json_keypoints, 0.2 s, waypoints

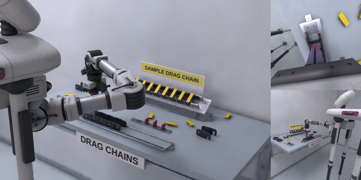R 632 164 936, 0 0 -100, 98 19 0, 4. Base. Camera -379 -1183 1674, 64 68 -37, 74 -67 4
{"arm": {"points": [631.4, 163.6, 1055.8, 619.9, 161.6, 935.7, 643.2, 166.1, 935.8]}, "base": [0.0, 0.0, 0.000]}

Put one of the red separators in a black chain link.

{"arm": {"points": [629.1, 166.5, 1055.8, 619.5, 164.7, 935.7, 639.2, 168.7, 935.8]}}
